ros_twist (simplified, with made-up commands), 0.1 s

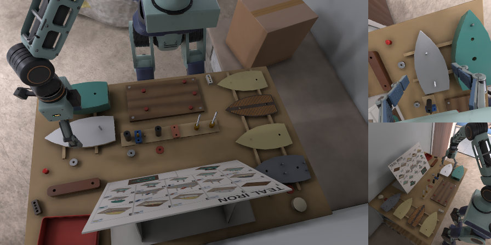R 422 -366 72, 0 0 -100, -100 -1 0, 120. Base. Camera 795 -154 747, -43 16 -89, 20 98 7

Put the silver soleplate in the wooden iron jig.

twist: {linear: {x: 0.004, y: 0.009, z: -0.075}, angular: {x: 0.00, y: 0.00, z: 0.00}}
gripper: {position: 0.120}
cmd_vel: {linear: {x: 0.000, y: 0.000}, angular: {z: 0.00}}
